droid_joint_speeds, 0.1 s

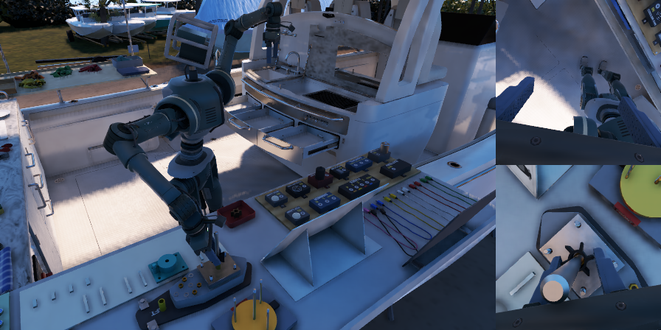R joints 21 103 -50 84 -52 46 -52, 373 -607 119, 38 14 -91, 36 -93 0, 40. L joints -1 141 37 93 -32 109 -148, 312 276 536, 0 0 -100, 0 -100 0, 110. Torso joints 508. Base. Camera 689 -1257 865, -27 82 -51, 95 31 0

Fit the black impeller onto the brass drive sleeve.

[-0.01, -0.03, -0.02, -0.02, -0.01, -0.03, -0.01, 0.64, 0.00, 0.00, 0.00, 0.00, 0.00, 0.00, 0.00, 0.00, 0.000, 0.000, 0.000, 0.00]
